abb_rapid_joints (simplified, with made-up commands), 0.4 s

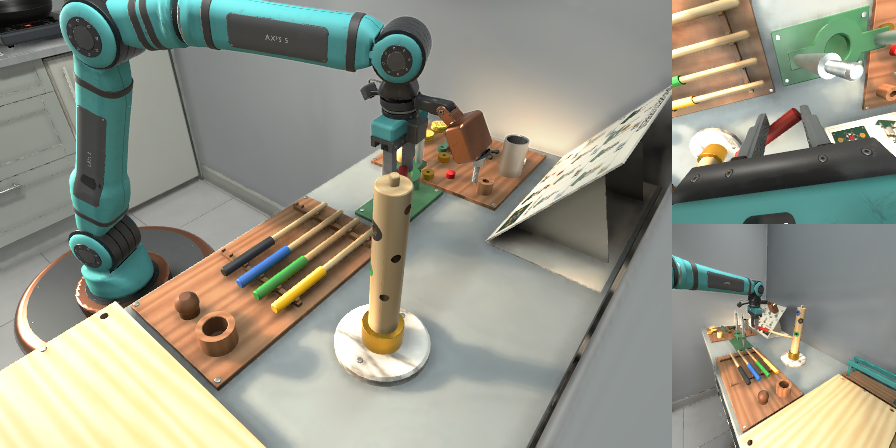R joints -31 18 78 3 82 24, 723 419 150, 0 7 -100, -12 99 6, 44. Camera 1182 -147 580, -60 52 -61, 67 74 -2
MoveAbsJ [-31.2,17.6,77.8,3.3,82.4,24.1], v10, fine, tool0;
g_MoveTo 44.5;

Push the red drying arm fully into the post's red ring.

MoveAbsJ [-29.9,17.7,77.7,2.0,81.8,15.5], v50, fine, tool0;
g_MoveTo 0.0;
